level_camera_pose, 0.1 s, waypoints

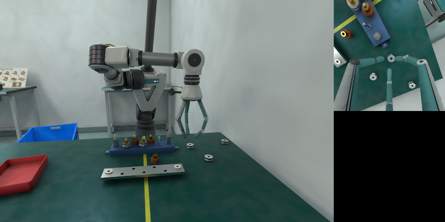R 93 266 692, -1 100 0, 77 1 63, 38, tips 0 -25 199, 22 13 200, -22 13 199. Base. Camera 329, 0 24 97, 100 0 0
R523567423499600500577501563038t500500500i500500500m500500500 B500500500

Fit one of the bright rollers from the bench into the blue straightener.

R525570424500600500573500568038t500501500 B500499500
